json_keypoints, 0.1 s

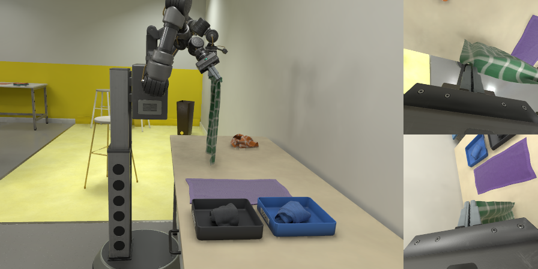R 374 -219 1309, 49 -53 -69, -82 0 -57, 2. L 380 50 1312, 0 0 -100, 0 -100 0, 2. Base. Camera 56 -1819 1385, 15 96 -22, 99 -14 5
{"right": {"points": [315.4, -155.5, 1392.5, 382.5, -219.1, 1315.4, 364.7, -219.2, 1302.9]}, "left": {"points": [380.3, 50.0, 1432.2, 380.1, 39.0, 1312.1, 380.1, 61.3, 1312.2]}, "base": [0.0, 0.0, 0.000]}

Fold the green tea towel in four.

{"right": {"points": [315.2, -158.4, 1392.2, 381.8, -222.2, 1314.7, 365.4, -222.2, 1303.3]}, "left": {"points": [380.2, 47.1, 1432.0, 380.1, 37.1, 1312.0, 380.0, 57.1, 1312.0]}, "base": [0.2, 0.0, 0.000]}
